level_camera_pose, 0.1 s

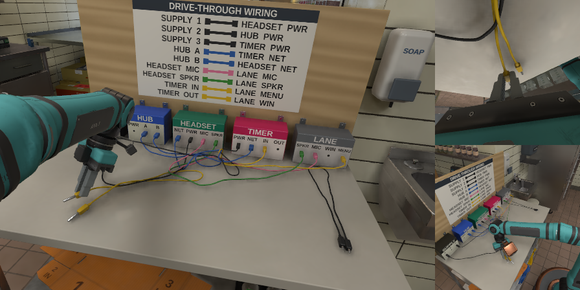R -315 446 575, -32 87 -37, 75 0 -66, 12. Base. Camera 490, 3 46 89, 100 -6 0
R421612394468587463575500434012 B500500500

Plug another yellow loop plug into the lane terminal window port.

R424597395464587466569500427000
